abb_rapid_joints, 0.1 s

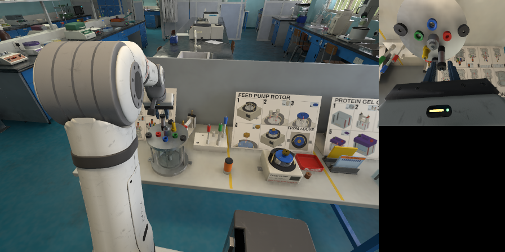R joints 79 11 104 -2 44 3, 162 -538 1034, 5 -36 -93, 99 16 -1, 29. Torso joints 412. Base. Head -80 37. Camera -62 64 1458, 14 -78 -60, -98 -17 0
MoveAbsJ [78.7,11.5,103.8,-2.1,43.6,3.3], vmax, fine, tool0;
g_MoveTo 28.7;
Set_torso [412.2];
Set_base [0.0,0.0,0.0];
Set_head [-80.1,37.2];

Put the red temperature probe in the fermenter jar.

MoveAbsJ [78.7,11.0,102.9,-2.1,44.9,3.2], vmax, fine, tool0;
g_MoveTo 35.7;
Set_base [-0.1,0.0,0.0];
